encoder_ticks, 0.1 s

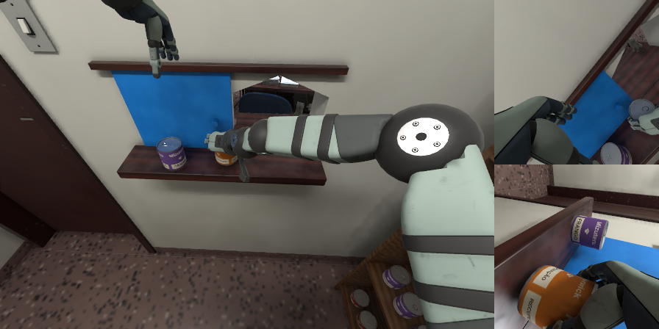R joints 126 -1 51 85 20 9 -92, 619 96 70, 73 -13 -67, 17 99 0, 67, tips 14 0 105, 18 80 105, 3 81 105, -10 80 102. L joints 162 7 28 63 51 -55 -33, 549 185 339, 0 0 -100, -100 0 0, 81, tips 13 10 103, 18 -89 104, 3 -89 105, -11 -90 102. Torso joints 770. Camera 138 5 476, 71 3 -71, 5 -100 0
3487,2037,2623,3016,2274,2154,1007,67,14,0,105,18,80,105,3,81,105,-10,80,102,3891,2127,2367,2770,2628,1424,1667,81,13,10,103,18,-89,104,3,-89,105,-11,-90,102,770

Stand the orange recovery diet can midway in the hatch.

3501,2082,2606,3060,2253,2162,991,52,12,27,103,18,65,106,3,72,105,-11,75,102,3892,2127,2368,2771,2628,1424,1668,81,13,10,103,18,-89,104,3,-89,105,-11,-90,102,770
